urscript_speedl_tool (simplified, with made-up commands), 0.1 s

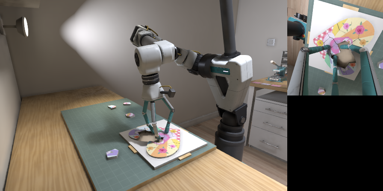R 52 331 606, 15 99 3, -94 15 -30, 40, tips 0 -27 200, 23 13 199, -23 14 199. Base. Camera 1169, -1 28 96, 100 3 0

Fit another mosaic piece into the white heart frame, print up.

speedl(in_tool([0.007, 0.006, -0.006, -0.04, 0.17, -0.03]), a=5)
rq_move(195)
set_thumb([0.000, 0.000, 0.000])
set_index([0.000, 0.000, 0.000])
set_middle([0.000, 0.000, 0.000])
set_base([0.000, 0.000, 0.00])
